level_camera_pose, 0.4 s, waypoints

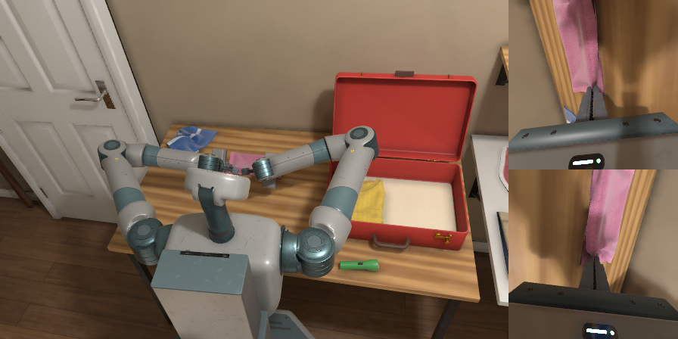R -49 1263 1198, 16 74 65, 17 -67 72, 2. L -250 1264 1245, 15 74 65, -17 67 -72, 3. Base. Camera 2050, -8 72 69, 99 11 0
R488816550516574565517433572002 L437816561515574565483567428003 B500500500

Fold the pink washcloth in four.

R489812550515577562517437575001 L437816561515574565483567428002
